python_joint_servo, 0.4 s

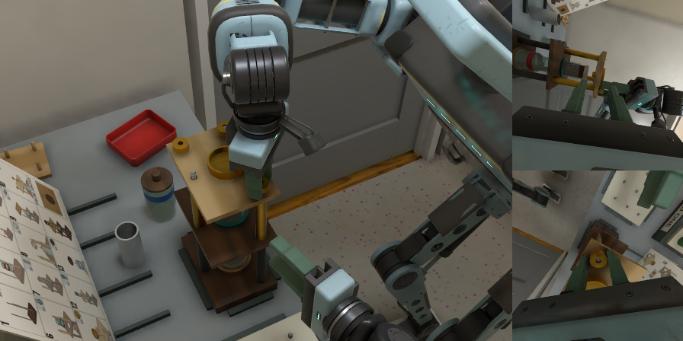R joints 142 16 -82 83 107 -105 -62, 511 -42 293, 0 0 -100, 73 68 0, 32. L joints 90 51 -55 112 132 -28 34, 536 71 265, 24 -97 0, -1 0 100, 36. Torso joints 312. Camera 793 544 1066, -28 -59 -75, -90 43 -1
right.servo_j([2.478, 0.271, -1.429, 1.455, 1.868, -1.827, -1.075])
right.gripper.move(0.032)
left.servo_j([1.571, 0.882, -0.953, 1.953, 2.311, -0.482, 0.592])
left.gripper.move(0.036)
torso.move(0.312)

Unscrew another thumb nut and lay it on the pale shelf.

right.servo_j([2.542, 0.277, -1.527, 1.455, 1.933, -1.759, -0.132])
left.servo_j([1.567, 0.881, -0.953, 1.952, 2.312, -0.483, 0.589])
torso.move(0.313)
